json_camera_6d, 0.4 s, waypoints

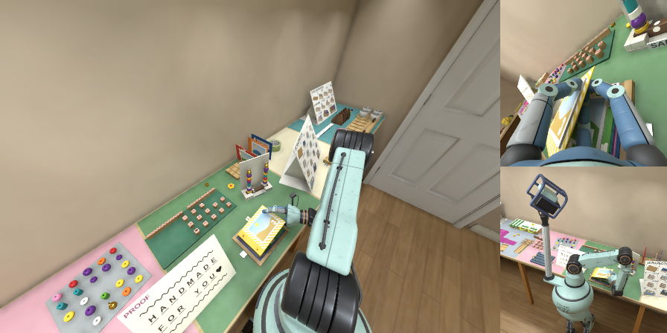R 70 208 755, -97 -6 22, 15 56 81, 1, tips 0 -10 147, 5 5 146, -6 5 145. Base. Camera 741, 0 -74 -67
{"arm": {"position": [0.070, 0.208, 0.755], "rotation": [0.176, -0.823, 0.540, 0.152, 0.565, 0.811], "gripper": 0.001, "thumb": [0.000, -0.010, 0.147], "index": [0.005, 0.005, 0.146], "middle": [-0.006, 0.005, 0.145]}, "base": [0.000, 0.000, 0.000]}

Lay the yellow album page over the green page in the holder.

{"arm": {"position": [0.073, 0.209, 0.757], "rotation": [0.122, -0.814, 0.567, 0.216, 0.580, 0.786], "gripper": 0.000, "thumb": [0.000, -0.007, 0.146], "index": [0.002, 0.003, 0.144], "middle": [-0.003, 0.003, 0.143]}, "base": [0.000, 0.000, 0.000]}
